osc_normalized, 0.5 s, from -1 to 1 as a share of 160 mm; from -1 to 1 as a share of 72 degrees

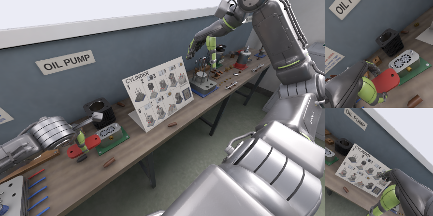R 364 -472 370, 0 0 -100, 100 0 0, 96, tips 15 -12 123, 21 106 124, 4 106 125, -13 107 122, -28 104 102. L 492 18 122, -2 0 -100, -100 0 2, 51, tips 15 -14 124, 24 -79 125, 7 -80 125, -10 -42 56, -22 -41 51. Base. Head -39 43. Camera 86 -55 572, 56 -46 -69, -63 -77 0

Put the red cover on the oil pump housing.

[0.000, 0.000, 0.000, 0.000, 0.000, 0.000, -1.00, 0.000, 0.000, 0.000, 0.000, 0.000, 0.000, 0.000, 0.000, 0.000, 0.000, 0.000, 0.000, 0.000, 0.000, 0.000, 0.240, -0.542, 0.016, 0.002, -0.002, -0.014, 0.25, 0.000, 0.000, 0.000, 0.000, 0.000, 0.000, 0.000, 0.000, 0.000, 0.000, 0.000, 0.000, 0.000, 0.000, 0.000, 0.000, 0.000, 0.000, 0.000, 0.000]
